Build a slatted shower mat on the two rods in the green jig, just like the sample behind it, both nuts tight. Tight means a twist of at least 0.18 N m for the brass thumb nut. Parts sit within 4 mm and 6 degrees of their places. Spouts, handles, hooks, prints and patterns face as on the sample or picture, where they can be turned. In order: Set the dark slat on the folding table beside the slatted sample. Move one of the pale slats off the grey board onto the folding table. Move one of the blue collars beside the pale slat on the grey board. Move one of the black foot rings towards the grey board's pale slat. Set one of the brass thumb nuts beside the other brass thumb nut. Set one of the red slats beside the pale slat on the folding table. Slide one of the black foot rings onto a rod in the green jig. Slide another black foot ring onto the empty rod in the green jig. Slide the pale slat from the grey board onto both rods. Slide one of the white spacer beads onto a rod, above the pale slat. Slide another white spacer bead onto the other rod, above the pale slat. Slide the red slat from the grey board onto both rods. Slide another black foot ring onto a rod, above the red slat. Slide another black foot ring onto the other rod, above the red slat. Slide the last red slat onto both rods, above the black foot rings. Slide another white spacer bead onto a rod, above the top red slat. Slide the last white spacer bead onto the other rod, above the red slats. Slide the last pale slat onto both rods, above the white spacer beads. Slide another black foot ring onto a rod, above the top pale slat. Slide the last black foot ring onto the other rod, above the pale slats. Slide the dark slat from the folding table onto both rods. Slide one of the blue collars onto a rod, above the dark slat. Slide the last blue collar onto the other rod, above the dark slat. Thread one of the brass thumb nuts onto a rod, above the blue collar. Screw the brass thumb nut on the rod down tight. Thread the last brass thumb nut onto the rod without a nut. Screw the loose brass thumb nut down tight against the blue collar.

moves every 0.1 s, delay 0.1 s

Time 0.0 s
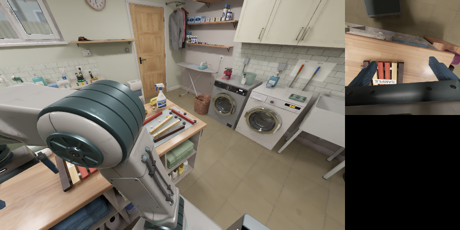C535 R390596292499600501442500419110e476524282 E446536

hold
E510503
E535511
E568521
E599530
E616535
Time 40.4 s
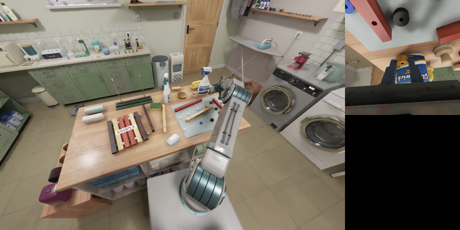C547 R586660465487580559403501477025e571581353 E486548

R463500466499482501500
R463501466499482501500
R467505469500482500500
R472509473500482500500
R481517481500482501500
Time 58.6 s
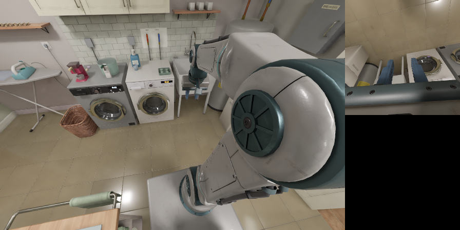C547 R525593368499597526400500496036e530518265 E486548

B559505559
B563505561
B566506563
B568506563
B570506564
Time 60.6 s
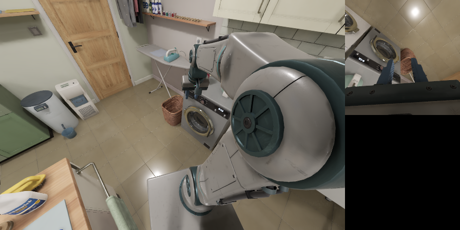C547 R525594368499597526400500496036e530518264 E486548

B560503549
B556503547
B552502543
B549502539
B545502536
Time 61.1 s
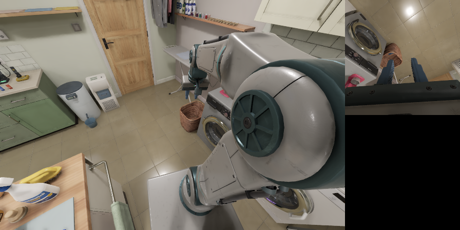C547 R525594368499597526400500496036e530518265 E486548

B541501533
B536501528
B532501524
R501500499 B527500521
B523500515
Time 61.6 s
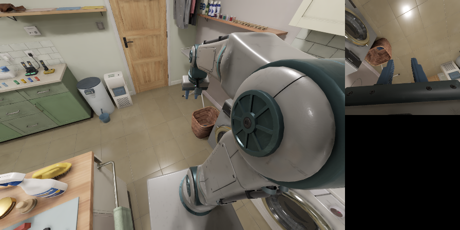C547 R525594368499597526400500496036e529518266 E486548

B518500512
R501499500 B513500510
B507500506
hold
hold
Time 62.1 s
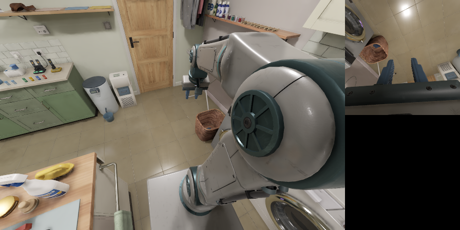C547 R525593368499597526400500496036e529518267 E486548

hold
hold
hold
hold
hold
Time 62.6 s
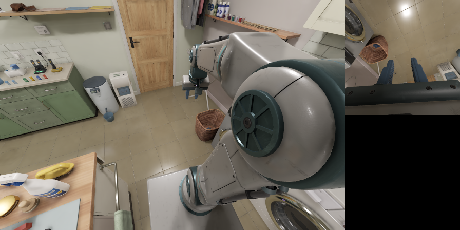C547 R525593368499597526400500496036e529518268 E486548

hold
hold
B501500500
B504500502
B508500504
B513500507
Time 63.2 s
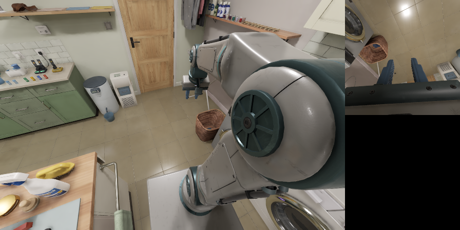C547 R525593368499597526400500496036e529518268 E486548

B517500508
B521500510
B525500511
B529500514
B532500516
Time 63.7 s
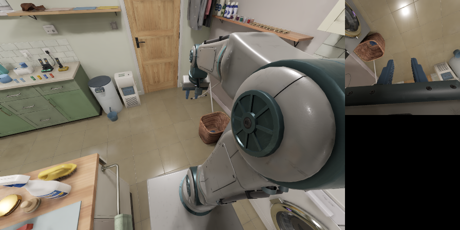C547 R525593368499597526400500496036e529518268 E486548

B536500519
B540501522
B544501525
B547501526
B550501527
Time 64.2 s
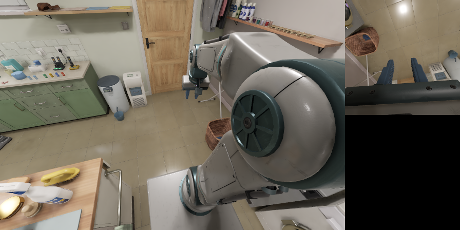C547 R525593368499597526400500496036e528518270 E486548

B553501530
R499500500 B556502532
B559502534
B562502535
B564502535
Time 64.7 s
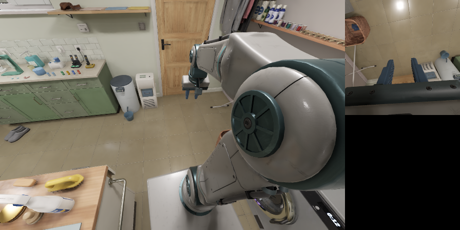C547 R525593368499597526400500496036e529518268 E486548

B566502537
B568502538
B571503539
B572503541
B573503541
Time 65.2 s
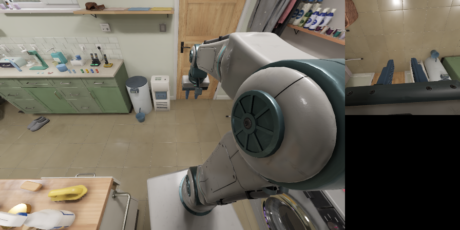C547 R525593368499597526400500496036e529518268 E486548

B574503540
B576503542
B577503542
B577503542
B577503543
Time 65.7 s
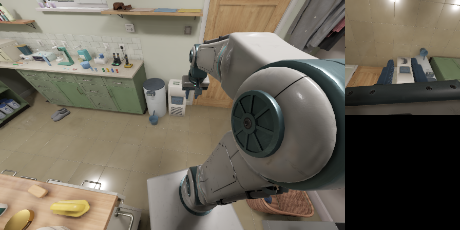C547 R525593368499597526400500496036e529518267 E486548

B577504544
B577504543
B576504541
B576503539
R500500500 B575503540
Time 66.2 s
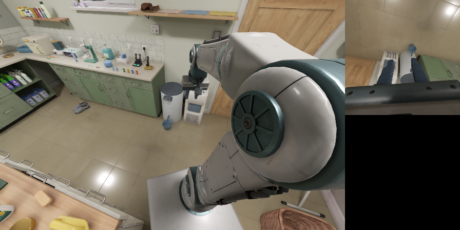C547 R525593368499597526400500496036e529518267 E486548

B574503541
B573503541
B572503539
B570503537
B567503537
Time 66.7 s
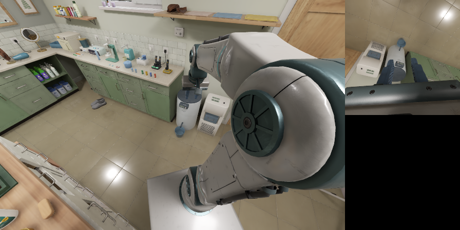C547 R525593368499597526400500496036e529518268 E486548

B565503535
B563502533
B561502530
B558502530
B556502530
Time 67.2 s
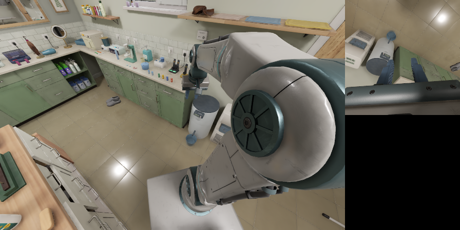C547 R525593368499597526400500496036e529518267 E486548

B552502527
B549501524
B546501522
B543501521
B539501520
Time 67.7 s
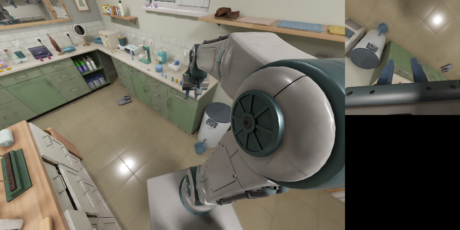C547 R525593368499597526400500496036e529518268 E486548

B535501517
R501500499 B531500514
B527500512
B523500511
B520500511
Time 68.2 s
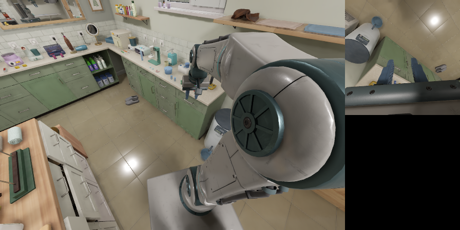C547 R525594368499597526400500496036e529518267 E486548

B516500508
B511500506
B507500505
hold
hold
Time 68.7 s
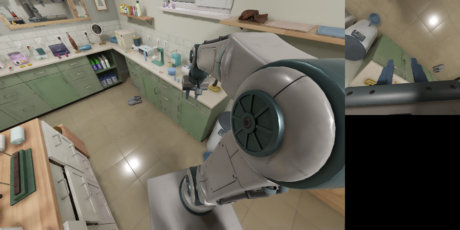C547 R525594368499597526400500496036e529518268 E486548

hold
B500500500
B501500502
B503500506
B506500513
